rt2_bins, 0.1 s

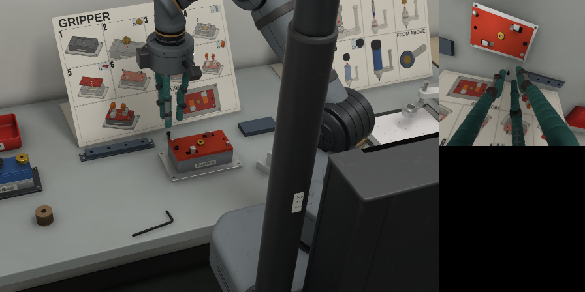R 565 122 88, -1 0 -100, -86 51 1, 28. Base. Camera -575 488 951, 72 -31 -62, -36 -93 5

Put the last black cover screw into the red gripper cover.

0 133 127 121 128 127 148 198 128 128 128
